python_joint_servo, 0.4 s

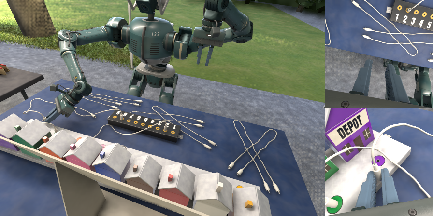R joints 94 25 -120 79 41 -76 112, 654 -260 50, 62 -54 -56, -64 -76 3, 11. L joints 143 62 -111 96 -63 113 -145, 386 352 338, 0 0 -100, 0 -100 0, 23. Torso joints 259. Base. Camera 1063 365 597, -77 -19 -62, -29 96 7
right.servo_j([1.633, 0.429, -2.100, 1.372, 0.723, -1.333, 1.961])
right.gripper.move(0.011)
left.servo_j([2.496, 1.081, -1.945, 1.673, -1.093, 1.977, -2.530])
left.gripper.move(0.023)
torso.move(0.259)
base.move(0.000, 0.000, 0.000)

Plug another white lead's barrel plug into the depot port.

right.servo_j([1.616, 0.428, -2.092, 1.283, 0.724, -1.272, 1.909])
right.gripper.move(0.000)
